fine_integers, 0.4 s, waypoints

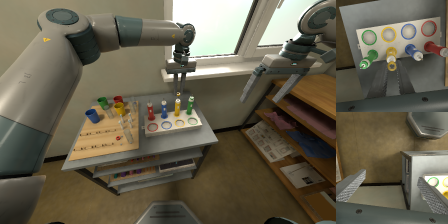R 498 -388 1039, 0 0 -100, 0 100 0, 128. L 634 -66 980, 0 1 -100, -18 98 1, 20. Base. Camera 137 -4 1324, 71 -1 -70, -2 -100 0
49759,-38795,103869,-19,-31395,2,12800,63399,-6552,98037,2789,-31278,-95,2045,0,0,0

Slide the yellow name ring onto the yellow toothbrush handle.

49768,-38783,103869,-20,-31395,-2,12800,63410,-6743,94687,2790,-31290,-82,1057,-10,-1,-6
